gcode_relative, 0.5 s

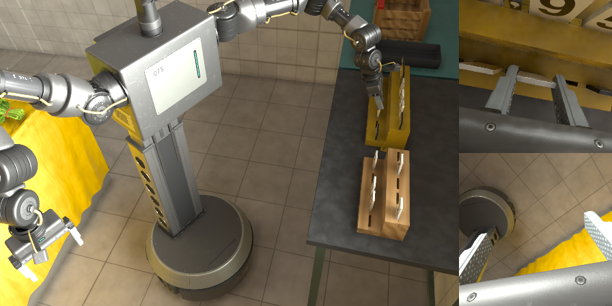R 319 -567 346, 0 0 -100, 0 -100 0, 110. L 510 642 97, 35 17 -92, 45 -89 0, 41. Base. Camera 965 -564 1154, -51 45 -74, 72 69 -8

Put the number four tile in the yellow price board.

T2 G91 G1 X0.5 Y0.2 Z-11.7 A0.0 B0.0 C0.0 S30.9
